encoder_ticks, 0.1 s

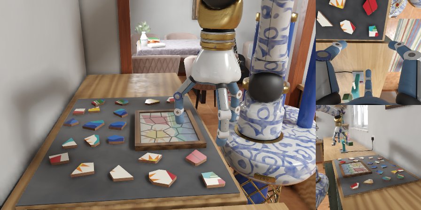R joints -4 11 -19 93 4 77 -104, 470 -88 180, 0 0 -100, 2 100 0, 107, tips 0 -64 147, 52 30 147, -52 30 147. Torso joints 469. Base. Camera 941 0 407, -85 -37 -37, -39 92 0
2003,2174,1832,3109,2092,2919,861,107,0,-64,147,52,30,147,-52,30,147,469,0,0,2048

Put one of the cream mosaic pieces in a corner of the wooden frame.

2034,2197,1820,3104,2098,2900,823,92,0,-57,147,43,25,147,-43,25,147,469,0,0,2048
